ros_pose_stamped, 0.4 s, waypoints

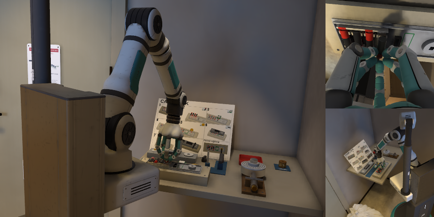R 452 145 85, -19 -4 -98, -32 -94 10, 14, tips 0 -18 146, 17 -1 145, 8 11 143, -8 11 143, -13 -5 143. Base. Camera -437 -701 528, 70 69 -19, 71 -70 5
pose: {position: {x: 0.4519, y: 0.1450, z: 0.0850}, orientation: {x: 0.981, y: -0.167, z: -0.090, w: 0.036}}
gripper: {position: 0.0143}
thumb: {thumb_x: 0.0000, thumb_y: -0.0183, thumb_z: 0.1456}
index: {index_x: 0.0168, index_y: -0.0015, index_z: 0.1449}
middle: {middle_x: 0.0083, middle_y: 0.0113, middle_z: 0.1431}
ring: {ring_x: -0.0078, ring_y: 0.0106, ring_z: 0.1430}
little: {little_x: -0.0126, little_y: -0.0046, little_z: 0.1429}
base: {forward: 0.0000, left: 0.0000, turn_left: 0.000}

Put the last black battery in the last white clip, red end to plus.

pose: {position: {x: 0.4555, y: 0.1445, z: 0.0753}, orientation: {x: 0.981, y: -0.106, z: -0.160, w: 0.020}}
gripper: {position: 0.0202}
thumb: {thumb_x: 0.0000, thumb_y: -0.0190, thumb_z: 0.1451}
index: {index_x: 0.0173, index_y: -0.0046, index_z: 0.1452}
middle: {middle_x: 0.0109, middle_y: 0.0154, middle_z: 0.1456}
ring: {ring_x: -0.0089, ring_y: 0.0129, ring_z: 0.1450}
little: {little_x: -0.0182, little_y: -0.0054, little_z: 0.1453}
base: {forward: 0.0001, left: -0.0001, turn_left: 0.000}
